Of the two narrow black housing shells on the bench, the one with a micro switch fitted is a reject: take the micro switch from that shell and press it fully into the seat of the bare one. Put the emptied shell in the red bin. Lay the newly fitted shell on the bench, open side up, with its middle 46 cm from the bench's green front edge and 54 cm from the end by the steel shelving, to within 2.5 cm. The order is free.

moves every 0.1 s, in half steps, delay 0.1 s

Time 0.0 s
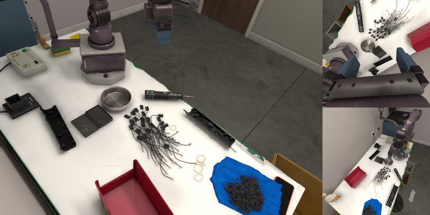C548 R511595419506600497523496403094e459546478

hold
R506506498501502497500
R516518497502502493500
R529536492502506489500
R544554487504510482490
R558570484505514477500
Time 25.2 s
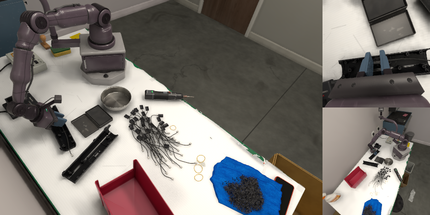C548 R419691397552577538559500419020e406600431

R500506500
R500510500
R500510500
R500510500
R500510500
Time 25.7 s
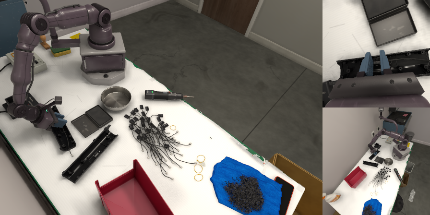C548 R419693397552577538559500419020e406602431

hold
hold
R501512502
R503516503
R503520503
R504524505
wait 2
R503512501
R500502500
R500492500
R500484500
R500486500
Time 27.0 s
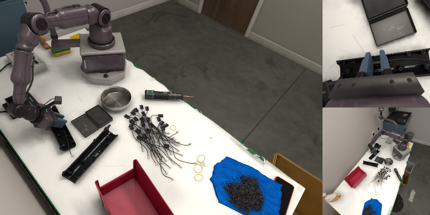C548 R419692397552577538559500419020e406601431

hold
hold
hold
hold
hold
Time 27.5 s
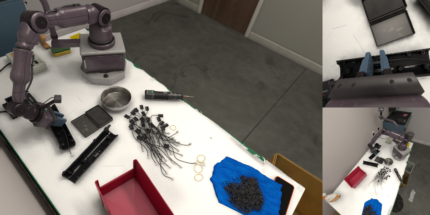C548 R419690397552577538559500419020e406600431

R501488497
R504472494500504500500
R512452485500510500500
R517440477500516500500
R528442465500524500500
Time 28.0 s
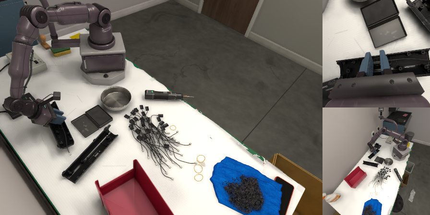C548 R421681394554577534553500415020e407594433

R537452455500530500500
R542468451500534500500
R545484448500536500500
R550496449499538498500
R551498451499538498500
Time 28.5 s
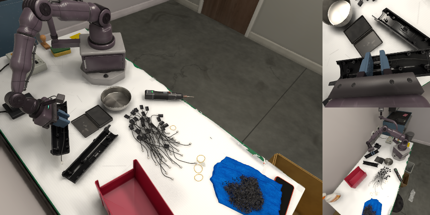C548 R433674381562577515524500403020e411589432

R551500453500538500500
R553500452500538500500e515496495
R556500453500536500500e517496494
R556500455500536500500
R560500458498538501500
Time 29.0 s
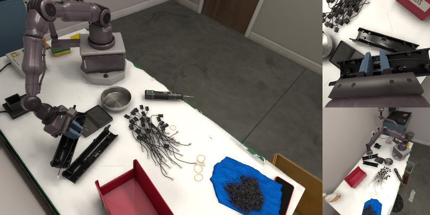C548 R446674369564577496492501400020e415589430

R560498460498538501500
R563498461500536500500
R563500461500536500500
R566500464500538500500
R567498466500538500500
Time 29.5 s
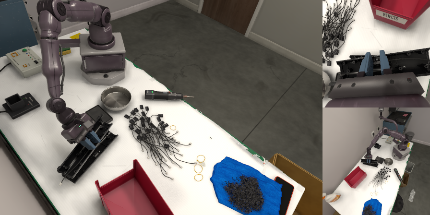C548 R465674358557577471455500411020e427586427

R568500470500536500500
R569504472498536501500
R569514474498536501500
R566526477500534500500
R555542481500528500500
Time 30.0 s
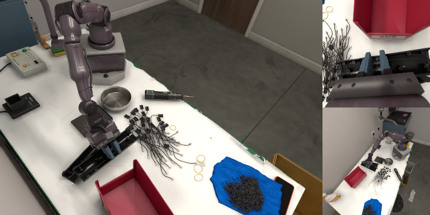C548 R482676351546577455430500429020e438587424

R543554485500522500500
R528554488500514500500
R513546489
R505534490
R503526490
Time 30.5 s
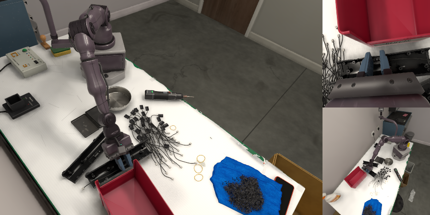C548 R491689347539577449420500440020e448598420

R502516493
R502510495500500500510
hold
hold
hold
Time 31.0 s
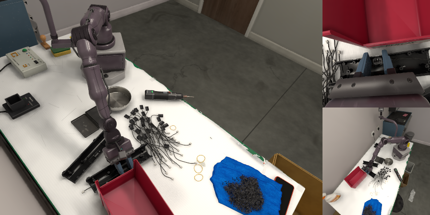C548 R491692345539577449420500440030e449602418

hold
hold
hold
hold
R500492500
R498482501500502500500
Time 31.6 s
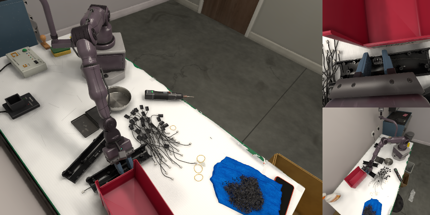C548 R491692345539577449420500440030e449602418

R495462504500506500500
R493446509498510501540
R486440515497518499540
R479448524497526497540
R474466530497532497500
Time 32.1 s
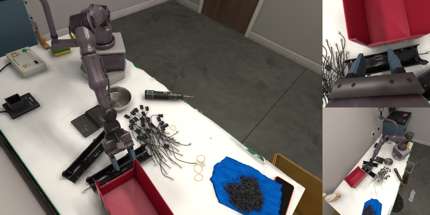C548 R489680348534576444414500449078e445589423

R471482533495536498500e453482510
R471492533496536499500e462490507
R472496535495536498500e470496506
R470500536493538498500
R470500536494538500500
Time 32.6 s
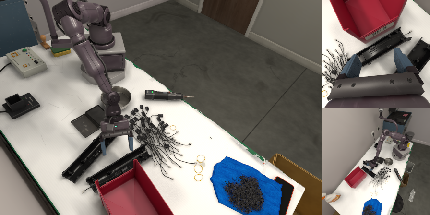C548 R482676356516573433403500477084e436586425

R471500538496538499500
R471500538496538499500
R471500538494538502500
R473500539494538502500
R474500541494538502500
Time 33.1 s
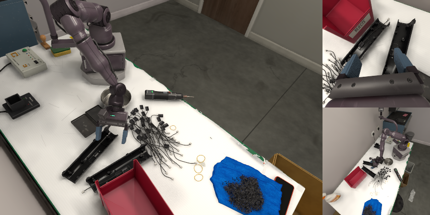C548 R474676367491569428401500513084e436585426

R474502541496538501500
R476506536496534501500
R480510533497528503500
R487512524497520503500
R492510513498514501500
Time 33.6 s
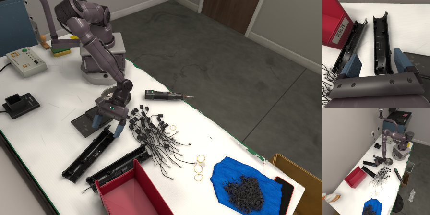C548 R467677378465565432411500545084e440586424

R496506506
hold
hold
hold
R499512496500500500490
R495524493
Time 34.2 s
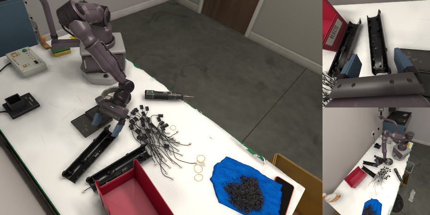C548 R466678379462564433413500549084e440587424

R495538491
R495546491
R495548493
R496544495
R499532498
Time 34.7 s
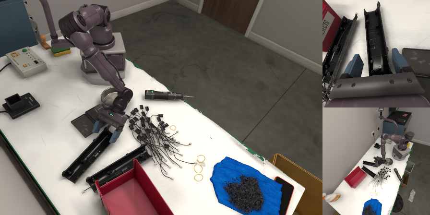C548 R465688377462564433413500549074e441595420

R500518500
hold
R500502500
R500500500500500500481
hold
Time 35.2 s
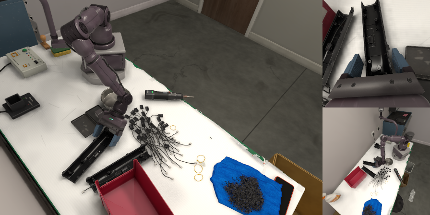C548 R465693377462564433413500549074e442600419

hold
hold
R500498500
R500490500500500500494
R500478500
R500462500
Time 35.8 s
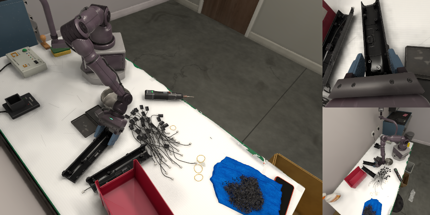C548 R465692377462564433413500549059e441597420

R500454500
R500458500
R500472500
R500486500
hold
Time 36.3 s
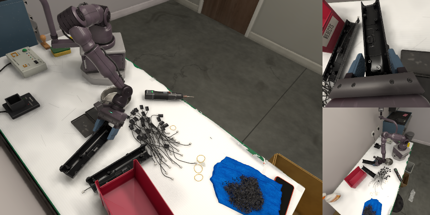C548 R465682377462565433413500549059e440590422

R500498500
hold
R500498500
R499486498
R501470496500498500500
R505448490500492500500
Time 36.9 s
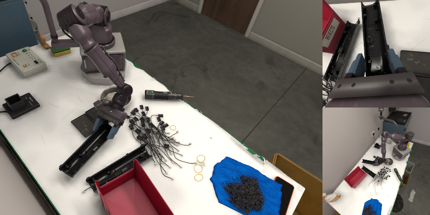C548 R465680376462564433413500549059e440587424

R509428482500488500500e483450529
R511420471500480500500
R515422463500472500500
R518436455498468501500
R521456450498466501500
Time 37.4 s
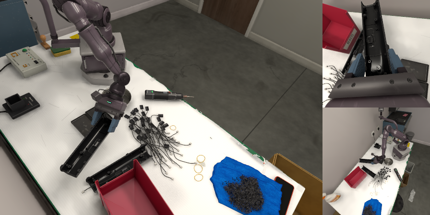C548 R468660369475565428405500533059e435574432

R522474448498462501500
R524488447500462500500
R523496450500462500500
R523498452500462500500
R523500452500464500500
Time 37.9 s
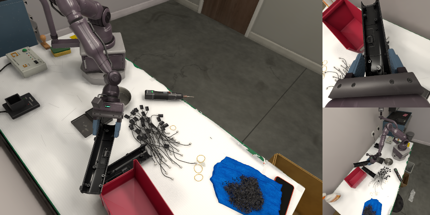C548 R474656355502565424400500498059e432576432

R525500451497464499500
R525500451497462499500
R523502452500462500500
R524504454502464499500
R527504455502464499500
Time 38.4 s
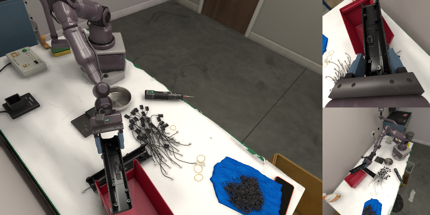C548 R480656343526564428406500466059e434580429

R525512455503470503500
R524522460508476506500
R522542467518484511500
R517558471524492515500
R516564478523498517500
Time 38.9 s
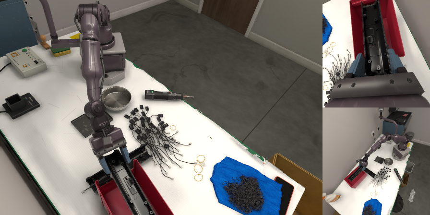C548 R486662332540571443418500443059e457589424

R511562483520500516500
R509548488515500512500
R506534492509500507500
R502520493
R501512496500502500515
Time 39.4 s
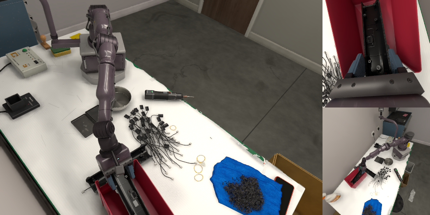C548 R489676328531585457419500442059e466610420

hold
hold
hold
R500500500
hold
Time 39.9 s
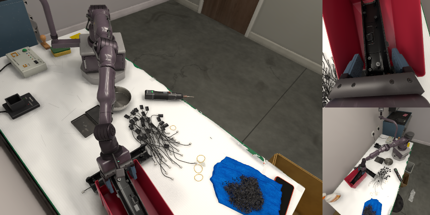C548 R490677327530585456418500442074e466613419

hold
R499494503
R498486505
R494474508
R492462513
R490446520
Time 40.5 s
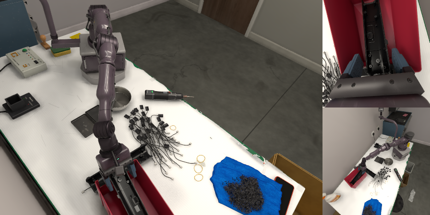C548 R489675328530585456418500443074e466608420

R490438527
R490438531
R492446530
R493460523
R496474514
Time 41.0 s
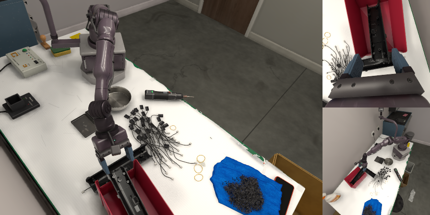C548 R486658336530584456418500443074e467587427

R498486507
hold
hold
hold
hold
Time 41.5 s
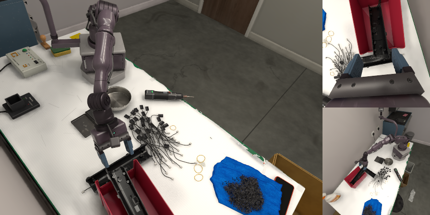C548 R486655338530585456418500442074e467585428

hold
hold
hold
hold
hold
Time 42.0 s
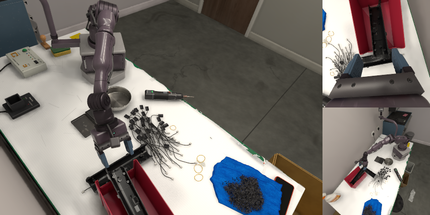C548 R486655338530585456418500442074e467585428

done
